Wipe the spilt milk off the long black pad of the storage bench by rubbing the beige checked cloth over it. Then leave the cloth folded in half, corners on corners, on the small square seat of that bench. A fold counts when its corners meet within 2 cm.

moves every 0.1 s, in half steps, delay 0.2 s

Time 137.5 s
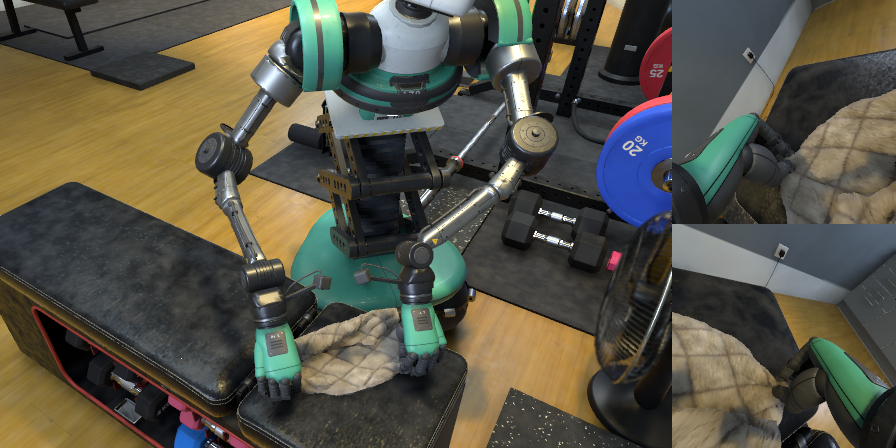C537 R480703391506600504521502402000t516530624i521544624m504542623r488547621l472549609e440638489 L533701402492600501479497598000t515468624i521454624m504455624r487453622l472451609e596622474

R502440504 L502440502
R502418508 L502418506500502500500
R502410510 L502410506e531460487
R502410506502502500500t505543477 L502410504500502498500e527456485
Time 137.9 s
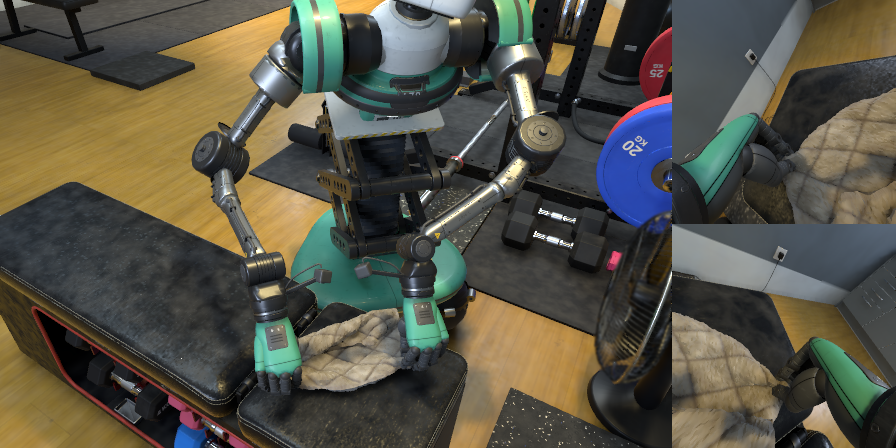C537 R481694391506600503521502402000t516531624i521545624m504542623r488547621l472549609e437635490 L534692402492600501479498598000t516468624i521453624m504455624r487453622l472451609e602618472

R502408502 L502410502e524458487
R506410498 L504410498e520462489
R508410490 L508408488502502500500e514460489
R509412482500500500500 L509412480e510460490
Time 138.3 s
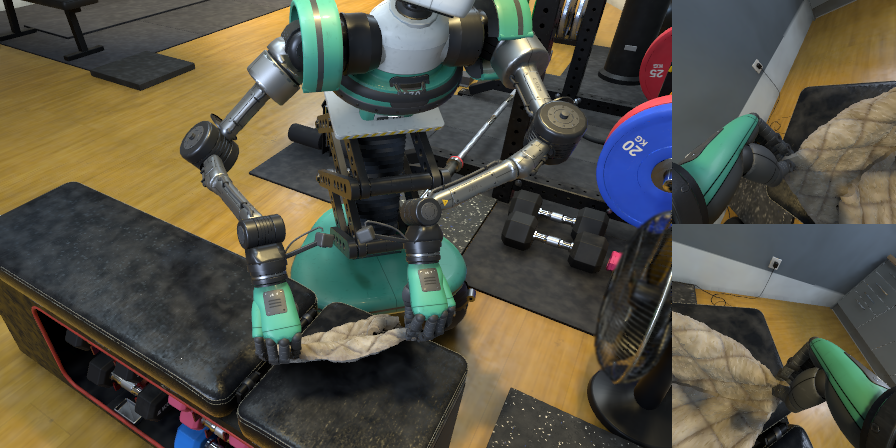C537 R481672392506600504520502402000t516531624i521545624m504542623r488547621l472549609e433630488 L535671402493600500480499598000t516468624i521453624m504455624r487453622l472451609e607609470

R509414474 L509416472e504460490
R511418468 L511418464e498462490
R512418461 L512418459e494462490
R514420459500502500500 L512420457e492460492
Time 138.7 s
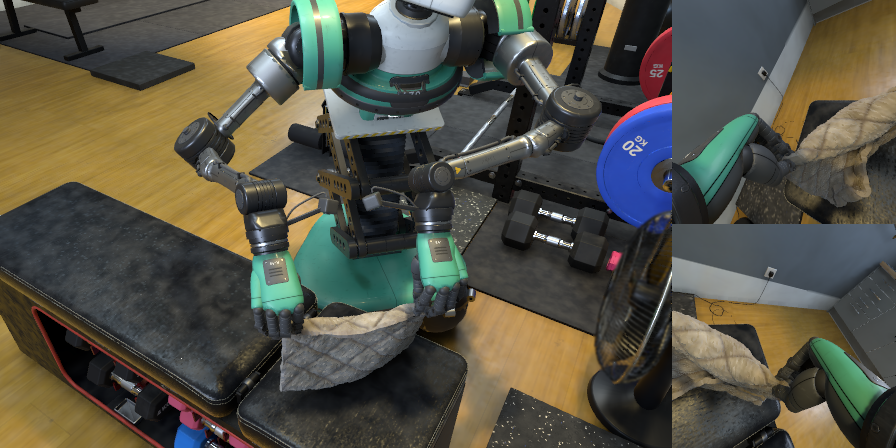C537 R483656387506600503519502402000t516531624i521545624m504542623r488547621l472549609e434626480 L537655398493600501481498598000t516468624i521453624m504455624r487453622l472451609e608601467

R514422459 L512422457500502500500
R512426461 L512426459
R509440470 L511442470
R507458480 L507460480
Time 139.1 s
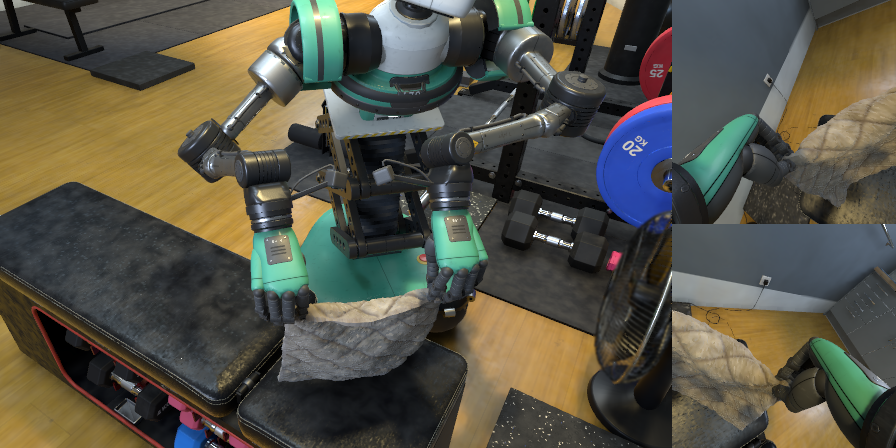C537 R486638378506600504519502402000t516531624i521545624m504542623r488547621l472549609e441622468 L540636388493600501481497598000t516468624i521453624m504455624r487453622l472451609e605593466

R504480490 L504478490
hold
R500500500
hold
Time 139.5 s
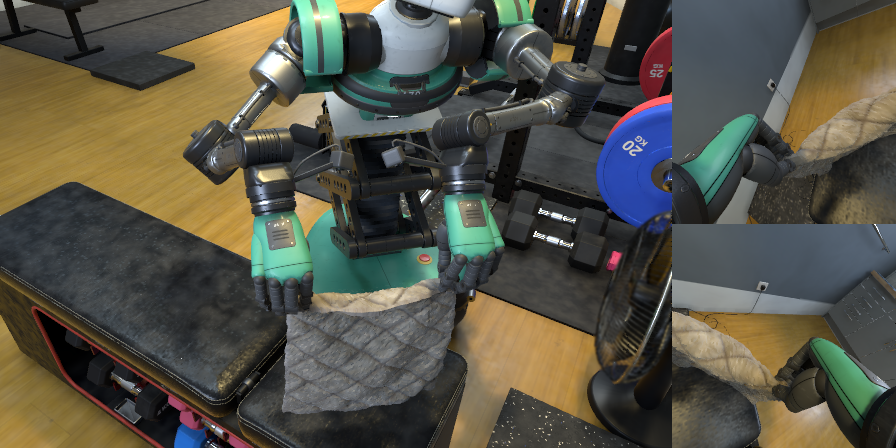C537 R487632375506600504519502402000t516531624i521545624m504542623r488547621l472549609e443620464 L541631385493600501481497598000t516468624i521453624m504455624r487453622l472451609e604590465

hold
hold
hold
hold
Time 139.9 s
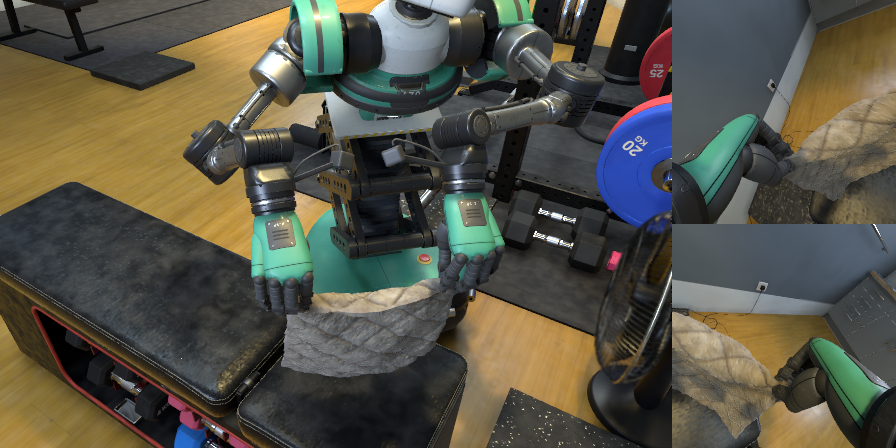C537 R487632375507600503519502402000t516531624i521545624m504542623r488547621l472549609e443620464 L541631385493600501481498598000t516468624i521453624m504455624r487453622l472451609e604590465

hold
hold
hold
hold
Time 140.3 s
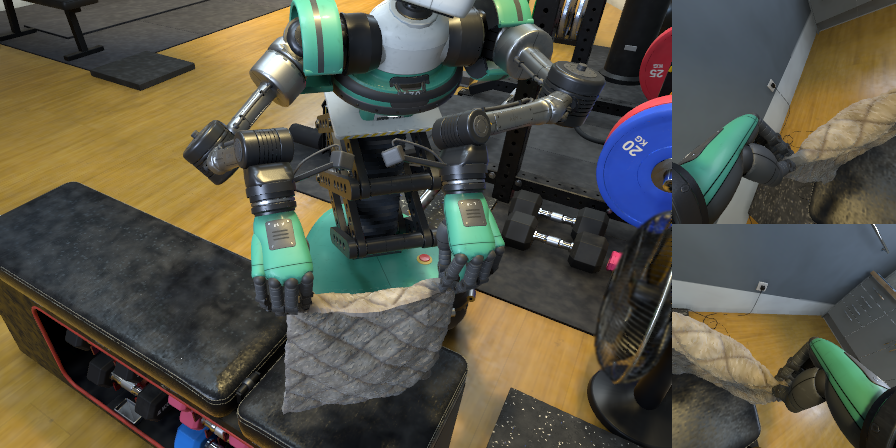C537 R487632375507600503519502402000t516531624i521545624m504542623r488547621l472549609e443620464 L541631385493600501481498598000t516468624i521453624m504455624r487453622l472451609e604590465

hold
hold
hold
hold
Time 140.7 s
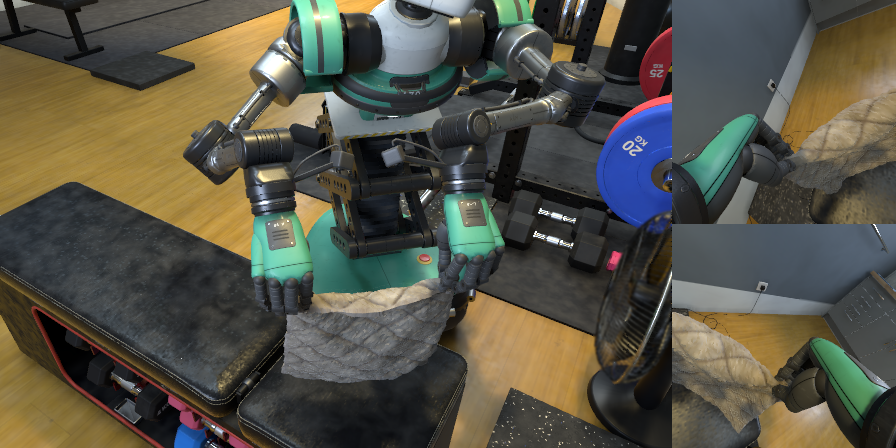C537 R487632375506600503519502402000t516531624i521545624m504542623r488547621l472549609e443620464 L541631385493600501481498598000t516468624i521453624m504455624r487453622l472451609e604590465

hold
hold
hold
hold
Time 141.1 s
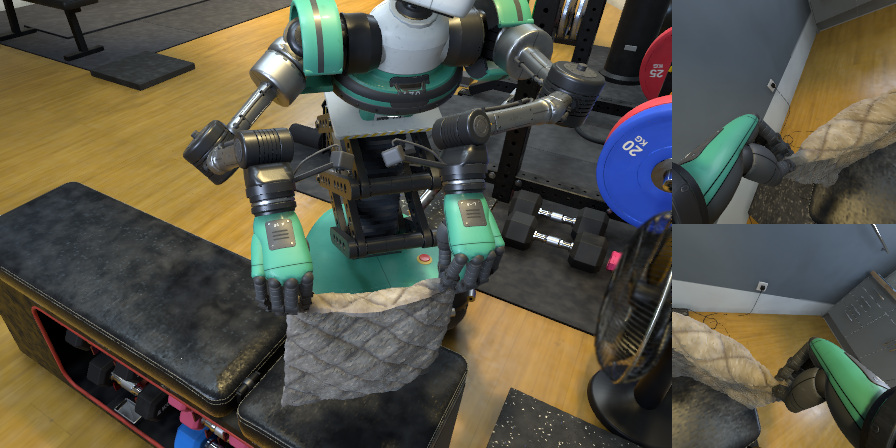C537 R487632375506600503519502402000t516531624i521545624m504542623r488547621l472549609e443620464 L541631385493600501481498598000t516468624i521453624m504455624r487453622l472451609e604590465

hold
hold
hold
hold
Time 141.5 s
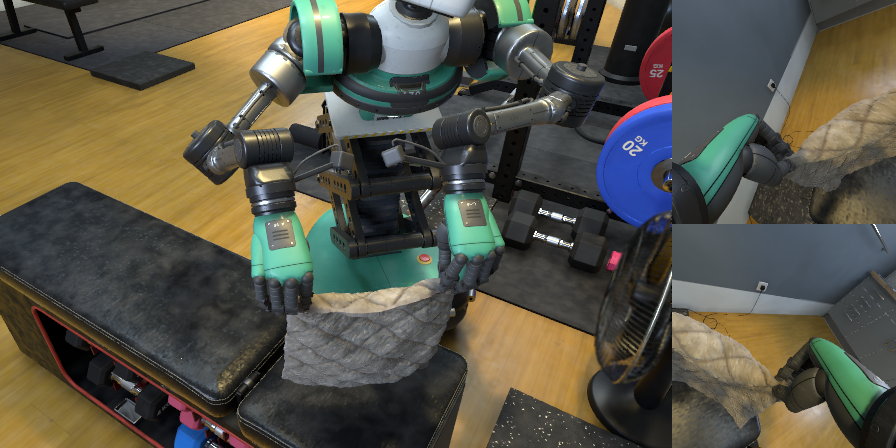C537 R487632375507600503519502402000t516531624i521545624m504542623r488547621l472549609e443620464 L541631385493600501481498598000t516468624i521453624m504455624r487453622l472451609e604590465

hold
hold
hold
hold
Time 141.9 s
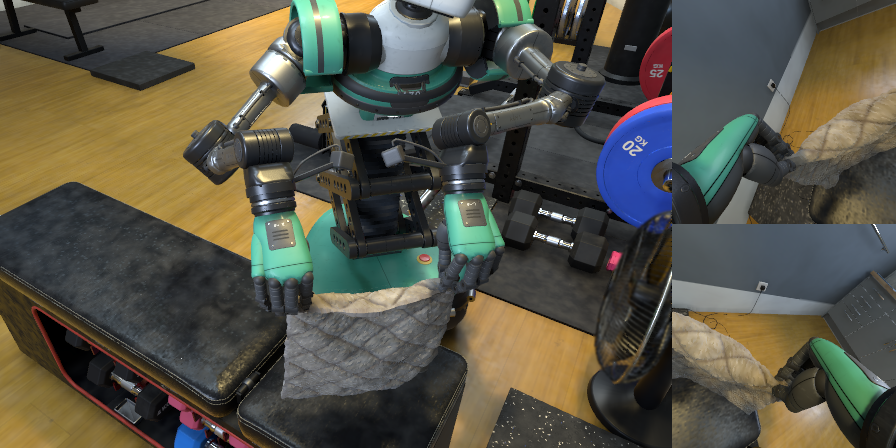C537 R487632375507600503519502402000t516531624i521545624m504542623r488547621l472549609e443620464 L541631385493600501481498598000t516468624i521453624m504455624r487453622l472451609e604590465

hold
hold
hold
hold
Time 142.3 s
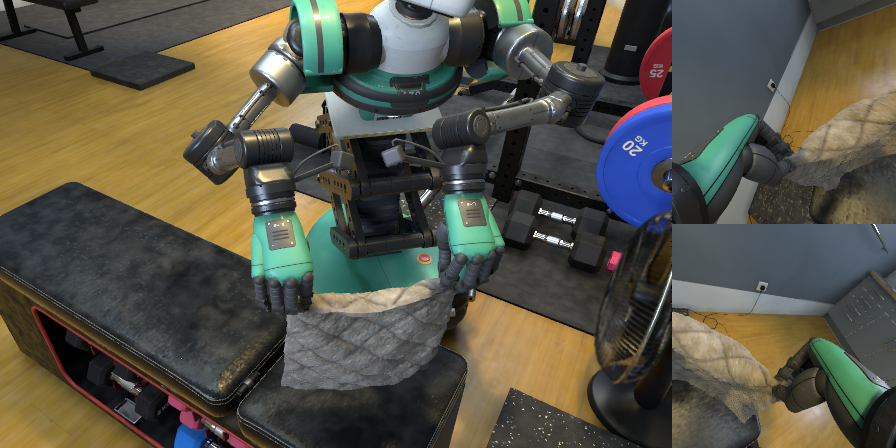C537 R487632375507600503519502402000t516531624i521545624m504542623r488547621l472549609e443620464 L541631385493600501481498598000t516468624i521453624m504455624r487453622l472451609e604590465

hold
hold
hold
hold
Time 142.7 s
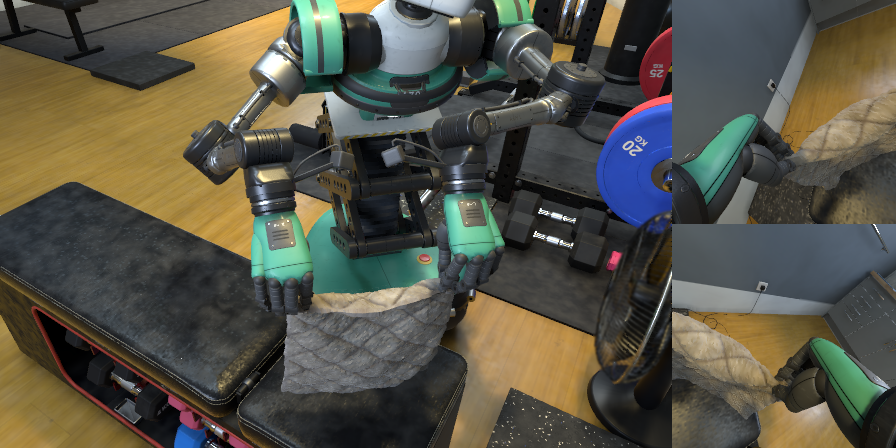C537 R487632375507600503519502402000t516531624i521545624m504542623r488547621l472549609e443620464 L541631385493600501481498598000t516468624i521453624m504455624r487453622l472451609e604590465

hold
hold
hold
hold
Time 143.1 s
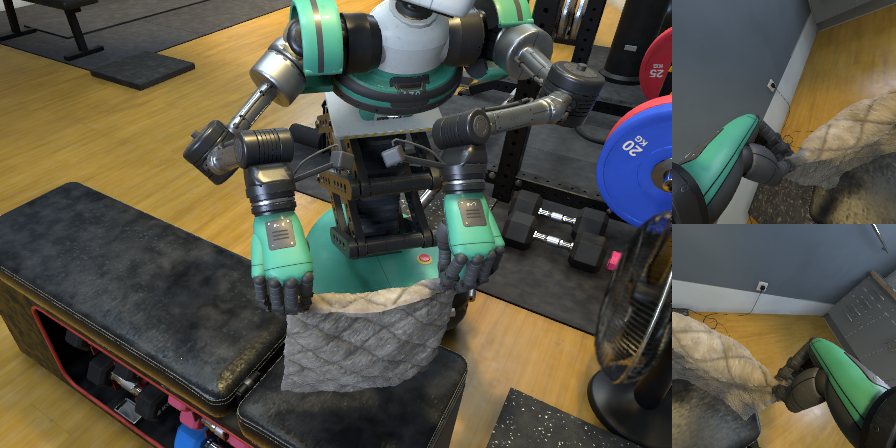C537 R487632375507600503519502402000t516531624i521545624m504542623r488547621l472549609e443620464 L541631385493600501481498598000t516468624i521453624m504455624r487453622l472451609e604590465

hold
hold
hold
hold
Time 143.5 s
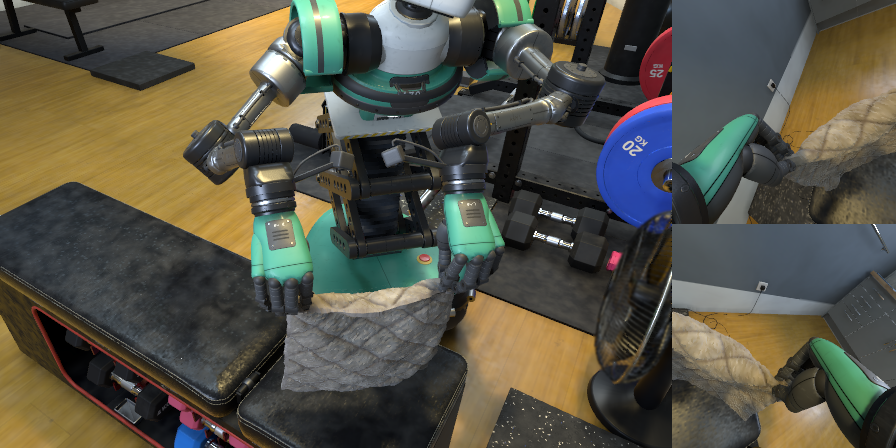C537 R487632375507600503519502402000t516531624i521545624m504542623r488547621l472549609e443620464 L541631385493600501481498598000t516468624i521453624m504455624r487453622l472451609e604590465

hold
hold
hold
hold
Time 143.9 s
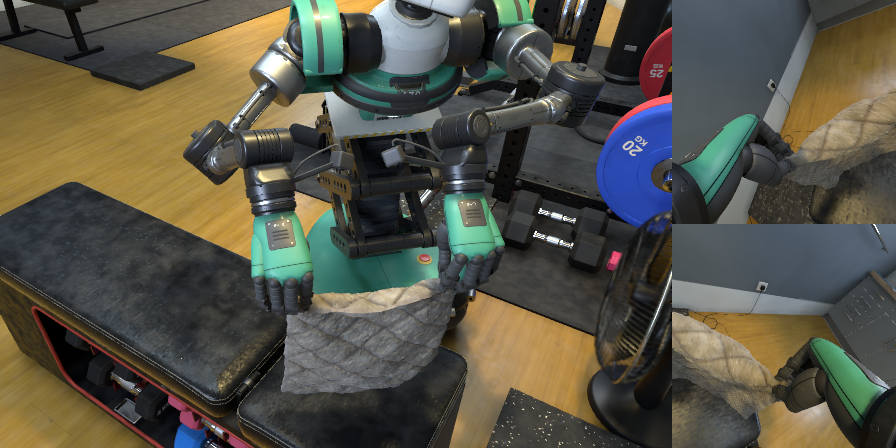C537 R487632375507600503519502402000t516531624i521545624m504542623r488547621l472549609e443620464 L541631385493600501481498598000t516468624i521453624m504455624r487453622l472451609e604590465

hold
hold
hold
hold
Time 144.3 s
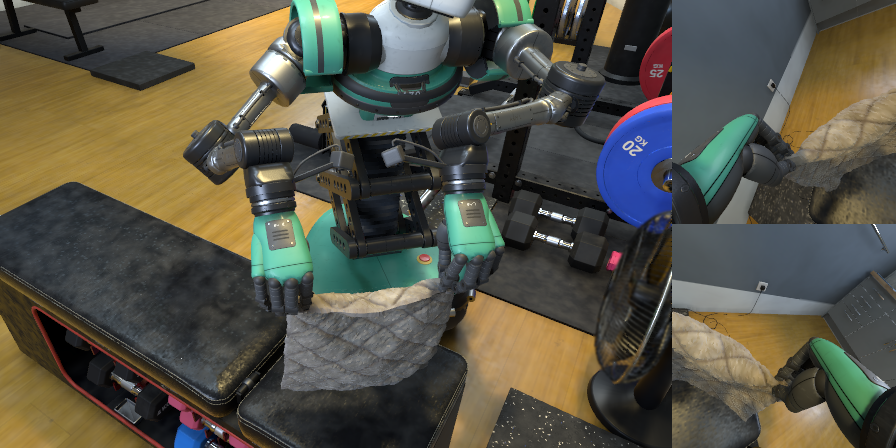C537 R487632375507600503519502402000t516531624i521545624m504542623r488547621l472549609e443620464 L541631385493600501481498598000t516468624i521453624m504455624r487453622l472451609e604590465

hold
hold
hold
hold
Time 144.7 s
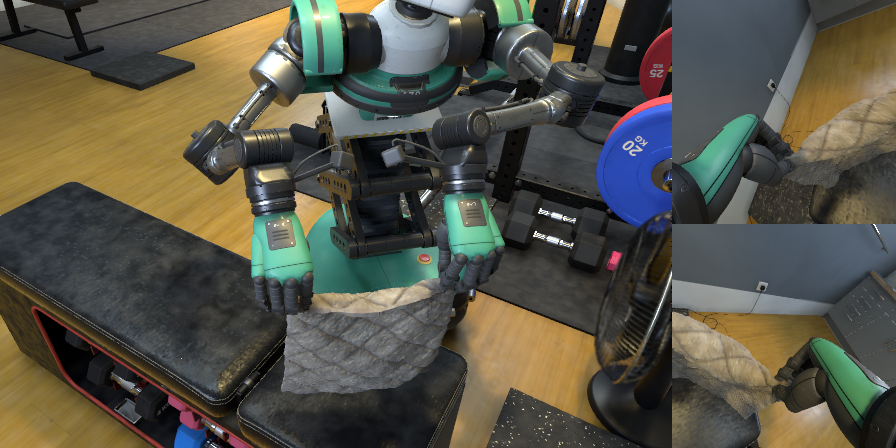C537 R487632375507600503519502402000t516531624i521545624m504542623r488547621l472549609e443620464 L541631385493600501481498598000t516468624i521453624m504455624r487453622l472451609e604590465

hold
hold
hold
hold
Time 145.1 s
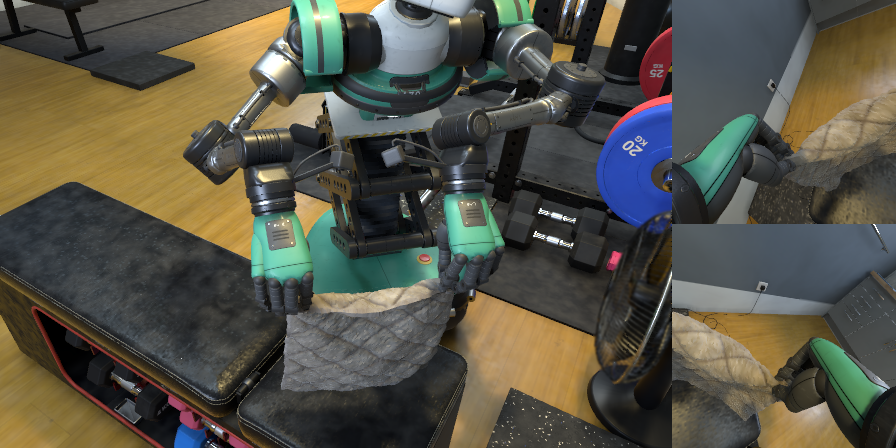C537 R487632375507600503519502402000t516531624i521545624m504542623r488547621l472549609e443620464 L541631385493600501481498598000t516468624i521453624m504455624r487453622l472451609e604590465

hold
hold
hold
R504512488 L504512488
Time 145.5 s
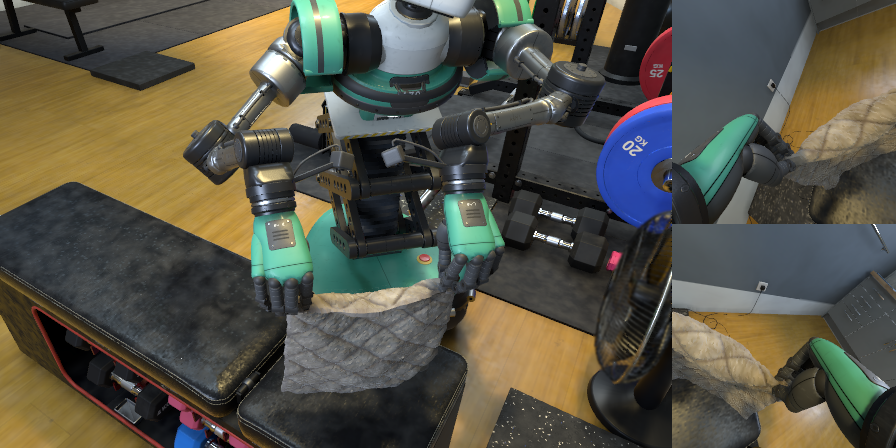C537 R487632375507600503519502402000t516531624i521545624m504542623r488547621l472549609e443620464 L541631385493600501481498598000t516468624i521453624m504455624r487453622l472451609e604590465

R507526474 L507526474
R510538462 L510540462500500502500
R512542459 L514546457
R511546470500502502500 L513550467e482508499
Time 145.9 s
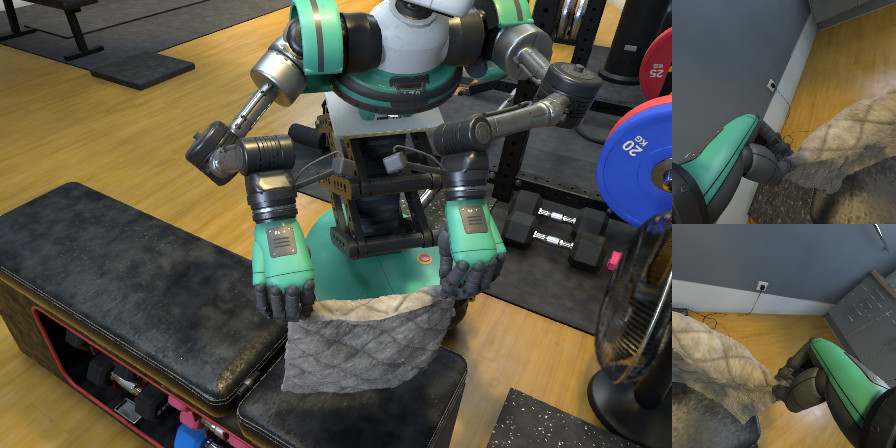C537 R489637370507600504519503402000t516531624i521545624m504542623r488547621l472549609e446621462 L542636380493600501482497598000t516467624i521453624m504455624r487453622l472451609e601592465

R507548486 L507548486e494508500
R499536518 L499534520e520512503
R494524548 L492522550e540514508
R489516565 L489516565e544512510
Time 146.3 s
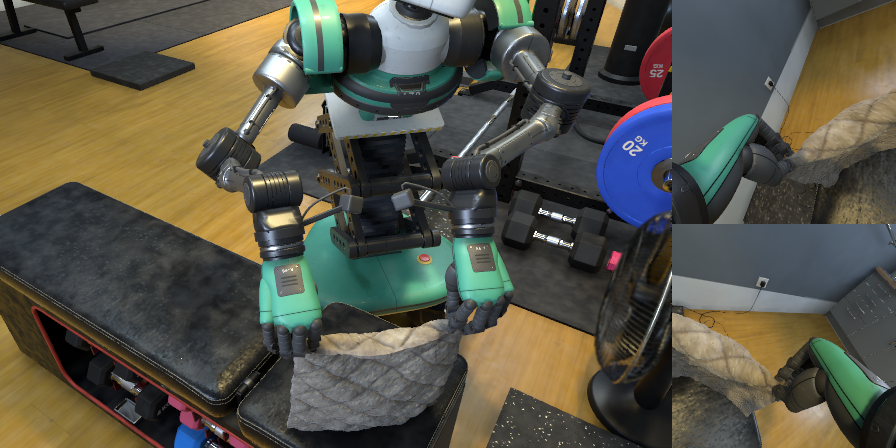C537 R490646366506600504518503402000t516531624i521545624m504542623r488547621l472549609e449623462 L543645376493600501482497598000t516467624i521453625m504455624r487453622l472451609e600595465

R489516569 L489516567
R489522567 L489522565
R488526563 L488526563
R488528563 L486528563
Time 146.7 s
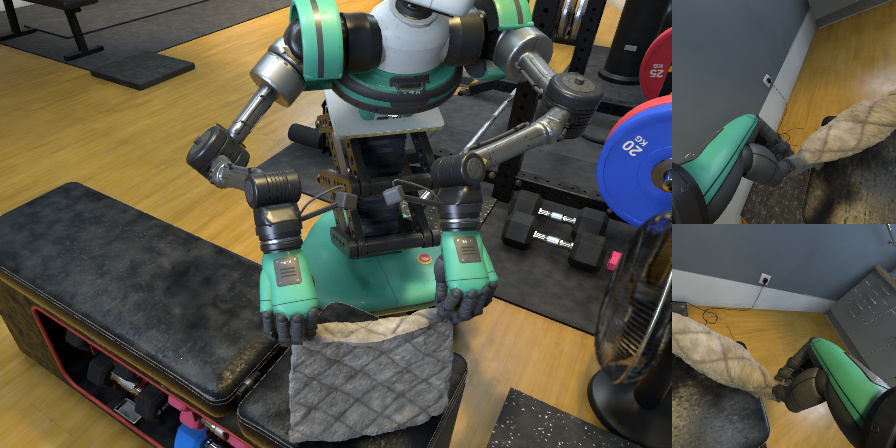C537 R488651381506600503518502402000t516531624i521545624m504542623r488547621l472549609e439626473 L541650391492600501481498598000t516467624i521453625m504455624r487453622l472451609e609598467

R488532563 L486532563e520514509
R488538561 L488538561e516514507
R488540559 L490540558
R490542556 L490542556
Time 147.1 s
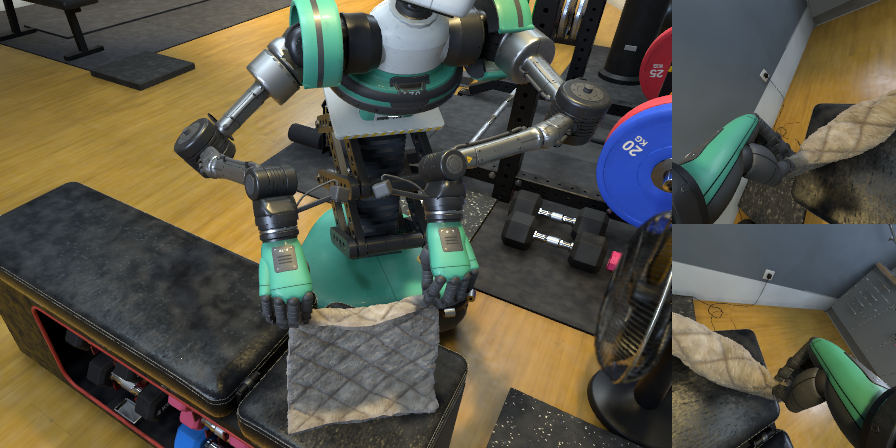C537 R486657392506600503518502402000t516531624i521545624m504542623r488547621l472549609e431626485 L538655402492600500482498598000t516467624i521453625m504455624r487453622l472451609e613601469

R490540552 L490540554
R490540550 L490540552
R492540548 L490540548
R492542546502498500500 L490542546e500518506
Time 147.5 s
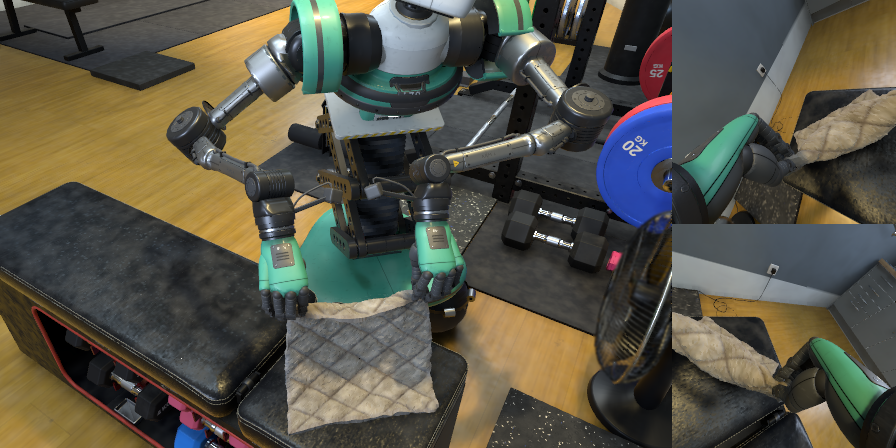C537 R483665404506600503518502402000t516531624i521545624m504542623r488547621l472549609e426625496 L536664414492600501482498598000t516467624i521453625m504455624r487453622l472451609e615607471

R492542544 L492540544e498516506
R492536540 L494536538e498516506
R495528532 L495528532
R497516518 L497516518
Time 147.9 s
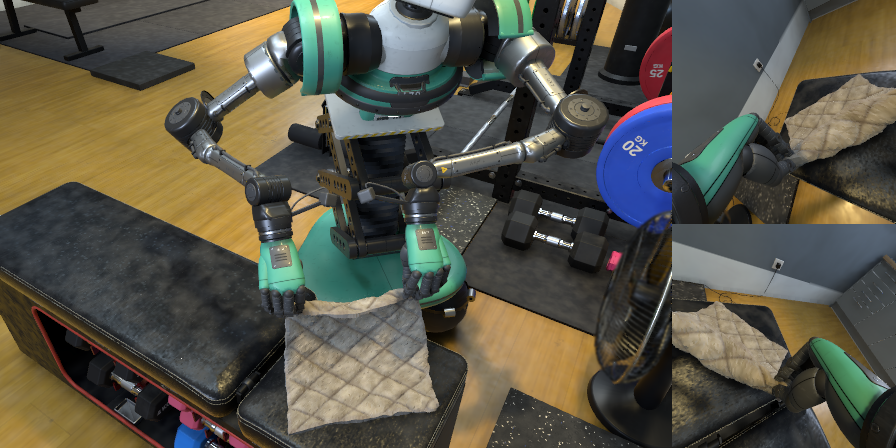C537 R481675415506600504519503402000t516531624i521545624m504542623r488547621l472549609e423624505 L534674424492600501482498598000t516467624i521453625m504455624r487453622l472451609e615611473

hold
hold
hold
hold
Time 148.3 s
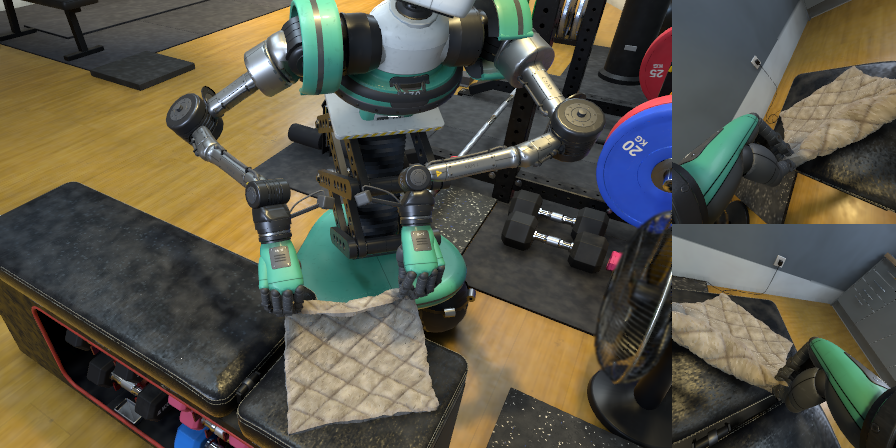C537 R481677417506600504518503402000t516531624i521545624m504542623r488547621l472549609e423624508 L534676427492600501482498598000t516467624i521453625m504455624r487453622l472451609e615612473

hold
R497500516 L497500518
R495502532500500498500 L493500534
R494502538 L494502540502500498500
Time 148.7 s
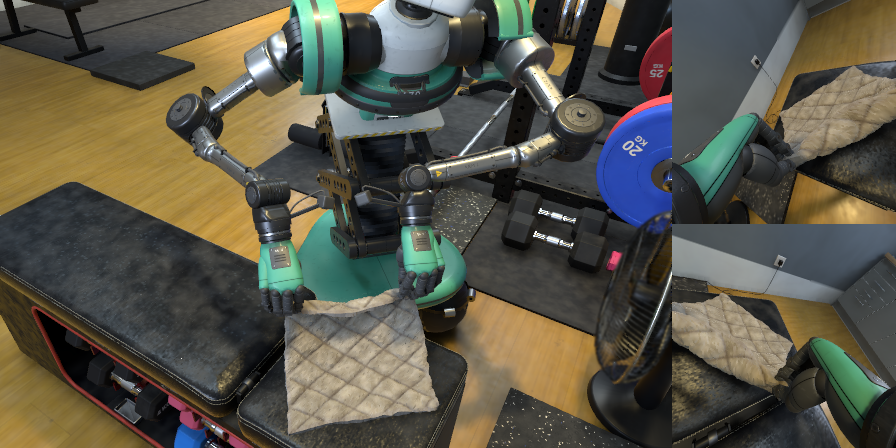C537 R481677417506600504518503402000t516531624i521545624m504542623r488547621l472549609e423624509 L534676427492600501482498598000t516467624i521453625m504455624r487453622l472451609e615612473

R493502534 L495500536
R497502522 L495500522
L498500508
hold
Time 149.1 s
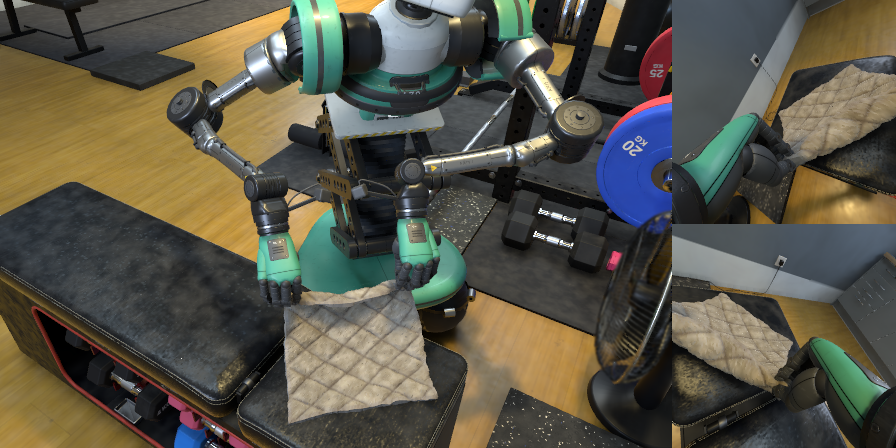C537 R479678425507600504518503402000t516531624i521545624m504542623r488547621l472549609e422623516 L533676435493600502482497598000t516467624i521453625m504455624r487453622l472451609e615614474

hold
hold
hold
hold
